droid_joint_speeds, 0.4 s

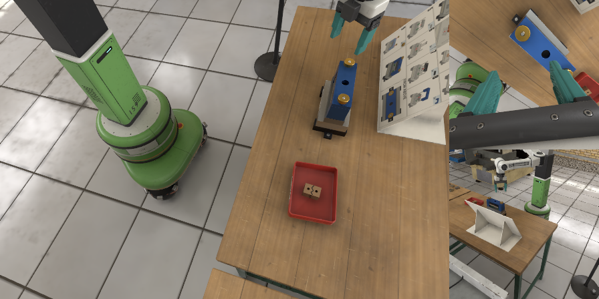R joints -64 83 94 89 -83 -86 94, 811 145 1071, 1 0 -100, 86 -50 1, 73. Torso joints 568. Base. Camera 811 -501 1561, -28 40 -87, 90 43 -8

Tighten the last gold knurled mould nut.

[-0.03, 0.00, -0.01, 0.01, 0.01, 0.00, -0.03, 0.00, 0.000, 0.000, 0.000, 0.000]
